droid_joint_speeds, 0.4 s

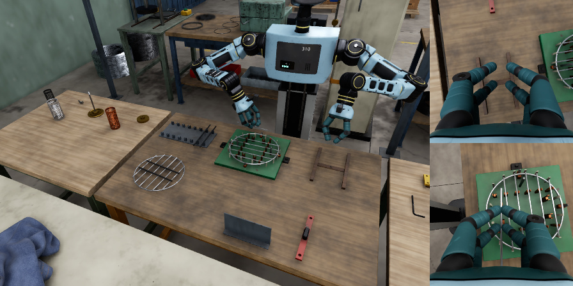R joints 41 59 -45 124 86 -73 62, 408 -116 111, 8 54 -83, 99 -16 0, 0, tips 18 -7 130, 19 7 130, -19 8 131, -19 -8 131. L joints 49 62 -44 128 -121 84 -48, 491 214 165, 51 -12 -85, -22 -98 0, 14, tips 19 15 131, 19 -15 131, -19 -15 131, -19 15 131. Torso joints 709. Base. Camera 1482 167 871, -72 -32 -61, -37 93 -6

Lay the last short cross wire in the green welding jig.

[-0.01, -0.22, -0.15, -0.06, -0.18, 0.01, -0.03, 1.00, 0.000, 0.000, 0.000, 0.000, 0.000, 0.000, 0.000, 0.000, 0.000, 0.000, 0.000, 0.000, 0.00, 0.00, 0.00, 0.00, 0.00, 0.00, 0.00, 0.87, 0.000, 0.000, 0.000, 0.000, 0.000, 0.000, 0.000, 0.000, 0.000, 0.000, 0.000, 0.000, 0.000, 0.000, 0.000, 0.000]
